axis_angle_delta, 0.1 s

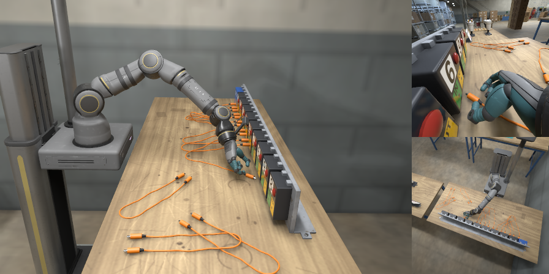R 622 -191 884, 68 -21 -71, -44 -88 -16, 16, tips 14 19 91, 14 60 92, 5 36 62. Base. Camera 444 -1153 1422, 3 92 -40, 100 -3 3

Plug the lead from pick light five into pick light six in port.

position: 1.6 -1.0 -2.0; rotation: -0.26 -0.28 0.92 10.3; gripper: 1.3; thumb: 0.0 0.1 0.0; index: 0.1 -0.5 0.0; middle: 0.0 0.0 0.0
base: 0.0 0.0 0.0
